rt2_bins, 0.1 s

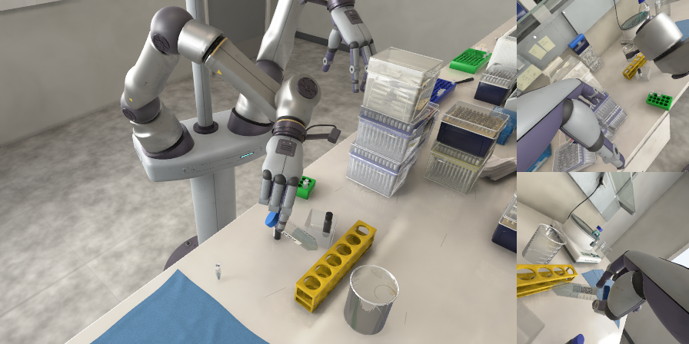R 651 -112 111, 24 -34 -91, 73 -55 40, 3, tips 15 30 137, 24 68 138, 5 31 79, -11 28 70. L 408 201 235, -1 -3 -100, -100 -3 1, 106, tips 17 12 136, 28 -115 137, 6 -116 138, -18 -116 134. Camera 1067 -378 596, -70 38 -61, 47 88 1

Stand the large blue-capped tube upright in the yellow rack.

0 131 133 132 118 131 137 255 128 128 128 128 128 128 128 128 128 128 128 128 128 128 128 128 128 128 0 128 128 128 128 128 128 128 128 128 128 128 128
